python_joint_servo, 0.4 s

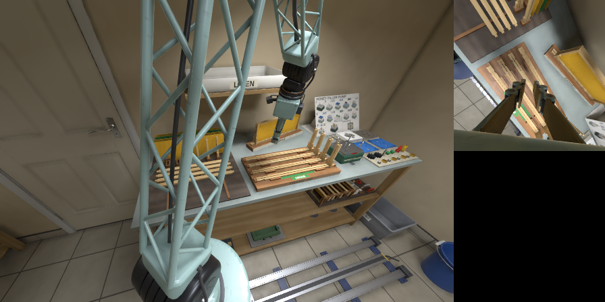R joints 142 14 118 13 37 -111, -460 -435 222, -8 -23 -97, -64 -73 23, 24. Torso joints 35. Base. Head -106 37. Camera -43 126 629, -22 -77 -60, -96 27 0
arm.servo_j([2.484, 0.252, 2.052, 0.219, 0.643, -1.939])
arm.gripper.move(0.024)
torso.move(0.035)
base.move(0.000, 0.000, 0.000)
head.move(-1.846, 0.647)

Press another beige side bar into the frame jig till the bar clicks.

arm.servo_j([2.409, 0.186, 2.193, 0.495, 0.570, -1.870])
